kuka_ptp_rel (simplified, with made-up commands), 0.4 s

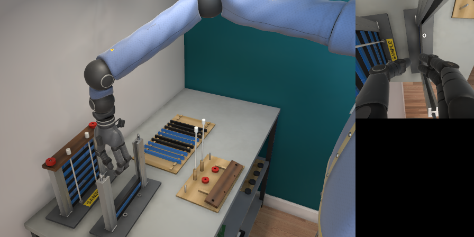R joints 97 14 -117 83 -66 11 -17, 832 -6 192, -2 0 -100, -100 6 2, 17, tips 0 -20 177, 15 19 178, -15 19 178. Torso joints 866. Base. Camera 217 637 907, 41 -75 -52, -88 -47 -2

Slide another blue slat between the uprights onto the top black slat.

PTP_REL {A1 2.21, A2 4.73, A3 0.78, A4 -2.48, A5 -2.42, A6 1.47, A7 9.17}
SET_torso({t1 -2.2})
